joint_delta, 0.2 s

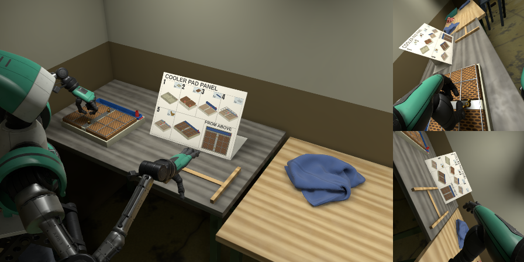R joints 31 64 -15 126 68 -54 -21, 513 -206 1031, 51 -1 -86, 50 82 28, 96, tips 15 -33 109, 21 127 110, 4 128 111, -12 128 107, -30 122 87. L joints -45 50 64 108 97 -78 -50, 298 520 920, -1 0 -100, -85 53 0, 4, tips 17 -34 107, 18 -61 108, 6 -44 73, -10 -39 64, -21 -38 57. Torso joints 252. Base. Camera 144 -1189 1923, 31 77 -56, 92 -38 -1

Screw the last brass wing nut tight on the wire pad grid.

R502499499499499499500500t500499499i500501499m500500500r500500500l500501499 L492491532528483502568501t500501500i500501500m500500501r500499501l501500500 B500500500
